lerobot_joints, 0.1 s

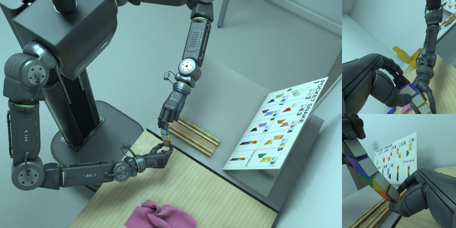R joints 26 46 -63 97 -11 13 116, 466 -44 92, -6 91 -42, 94 19 28, 10, tips 13 23 104, 13 54 105, 5 38 53, -9 36 47, -18 35 43. L joints 72 48 -97 115 138 -11 -77, 433 -16 200, 17 -57 -80, -5 81 -59, 42, tips 12 -12 104, 20 -67 105, 5 -67 105, -8 -34 55, -18 -33 50. Torso joints 776. Base. Camera 700 -488 1292, -22 41 -88, 83 55 5
{"right_j1.pos": 26.2, "right_j2.pos": 45.7, "right_j3.pos": -62.6, "right_j4.pos": 96.8, "right_j5.pos": -10.9, "right_j6.pos": 12.9, "right_j7.pos": 115.5, "right_grip.pos": 12, "right_thumb_x.pos": 12.7, "right_thumb_y.pos": 23.3, "right_thumb_z.pos": 104.2, "right_index_x.pos": 13.1, "right_index_y.pos": 53.8, "right_index_z.pos": 105.5, "right_middle_x.pos": 5.4, "right_middle_y.pos": 37.7, "right_middle_z.pos": 52.6, "right_ring_x.pos": -8.7, "right_ring_y.pos": 35.7, "right_ring_z.pos": 46.7, "right_little_x.pos": -18.3, "right_little_y.pos": 35.2, "right_little_z.pos": 43.0, "left_j1.pos": 72.1, "left_j2.pos": 48.1, "left_j3.pos": -97.1, "left_j4.pos": 114.7, "left_j5.pos": 138.4, "left_j6.pos": -10.6, "left_j7.pos": -77.2, "left_grip.pos": 52, "left_thumb_x.pos": 12.2, "left_thumb_y.pos": -12.0, "left_thumb_z.pos": 104.1, "left_index_x.pos": 19.9, "left_index_y.pos": -66.5, "left_index_z.pos": 105.5, "left_middle_x.pos": 5.3, "left_middle_y.pos": -66.7, "left_middle_z.pos": 105.1, "left_ring_x.pos": -8.2, "left_ring_y.pos": -33.9, "left_ring_z.pos": 55.2, "left_little_x.pos": -18.2, "left_little_y.pos": -33.1, "left_little_z.pos": 49.8, "t1.pos": 776.0, "forward.pos": 0.0, "left.pos": 0.0, "turn_left.pos": 0.0}

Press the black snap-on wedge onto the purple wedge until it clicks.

{"right_j1.pos": 26.2, "right_j2.pos": 45.7, "right_j3.pos": -62.6, "right_j4.pos": 96.8, "right_j5.pos": -10.9, "right_j6.pos": 12.9, "right_j7.pos": 115.5, "right_grip.pos": 0, "right_thumb_x.pos": 14.2, "right_thumb_y.pos": 37.8, "right_thumb_z.pos": 100.2, "right_index_x.pos": 15.1, "right_index_y.pos": 39.7, "right_index_z.pos": 100.9, "right_middle_x.pos": 5.4, "right_middle_y.pos": 37.7, "right_middle_z.pos": 52.6, "right_ring_x.pos": -9.0, "right_ring_y.pos": 35.1, "right_ring_z.pos": 47.0, "right_little_x.pos": -18.0, "right_little_y.pos": 35.2, "right_little_z.pos": 43.1, "left_j1.pos": 71.0, "left_j2.pos": 47.6, "left_j3.pos": -96.6, "left_j4.pos": 114.0, "left_j5.pos": 138.1, "left_j6.pos": -10.5, "left_j7.pos": -77.7, "left_grip.pos": 51, "left_thumb_x.pos": 12.3, "left_thumb_y.pos": -13.9, "left_thumb_z.pos": 104.1, "left_index_x.pos": 19.9, "left_index_y.pos": -65.1, "left_index_z.pos": 105.5, "left_middle_x.pos": 5.3, "left_middle_y.pos": -65.2, "left_middle_z.pos": 105.1, "left_ring_x.pos": -8.3, "left_ring_y.pos": -34.0, "left_ring_z.pos": 54.4, "left_little_x.pos": -18.1, "left_little_y.pos": -33.1, "left_little_z.pos": 49.9, "t1.pos": 776.0, "forward.pos": 0.1, "left.pos": 0.2, "turn_left.pos": 0.0}
